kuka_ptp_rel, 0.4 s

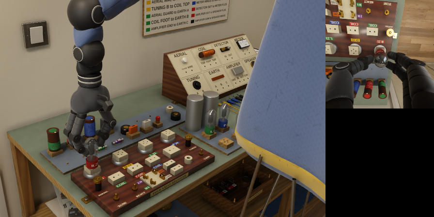R joints 91 0 -111 101 -68 -3 100, 590 207 124, -1 3 -100, 0 100 3, 33, tips 0 -28 175, 15 29 178, -15 26 178. Torso joints 853. Base. Camera -166 665 670, 65 -62 -44, -68 -73 4

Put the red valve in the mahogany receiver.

PTP_REL {A1 1.10, A2 0.39, A3 1.15, A4 1.04, A5 -0.98, A6 0.91, A7 0.68}
GRIP(43.2)
SET_thumb({thumb_x 0.0, thumb_y -4.6, thumb_z 0.6})
SET_index({index_x 0.0, index_y 3.0, index_z 0.1})
SET_middle({middle_x 0.0, middle_y 4.6, middle_z 0.1})
